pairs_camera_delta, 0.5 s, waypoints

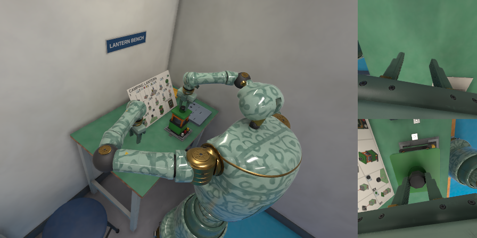R 28 -74 1145, -20 71 68, 85 46 -24, 32. L -237 101 977, -20 71 67, -69 -59 42, 54. Base. Camera 923, 20 -71 -67

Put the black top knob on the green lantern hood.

R: position x=+0 y=+2 z=+1 rotation rx=-0.5 ry=-0.1 rz=+0.0 grip=+16 | L: position x=+0 y=+0 z=+0 | base forward=+0 left=+0 turn_left=+0.0
